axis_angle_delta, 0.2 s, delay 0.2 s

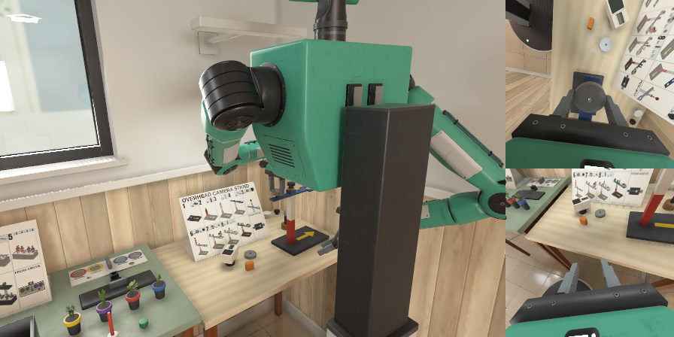R 254 -206 167, 66 41 -64, 53 -85 0, 43. L 559 -209 308, 0 -1 -100, 99 10 -1, 57. Base. Camera -496 534 766, 83 -49 -26, -51 -86 -3

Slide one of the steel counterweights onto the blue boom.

right position: 0.0 0.0 0.0; rotation: -1.00 0.01 -0.06 0.1
left position: 0.0 0.0 -0.9; rotation: 0.81 -0.30 0.50 0.1; gripper: 4.7
base: 0.0 0.0 0.0
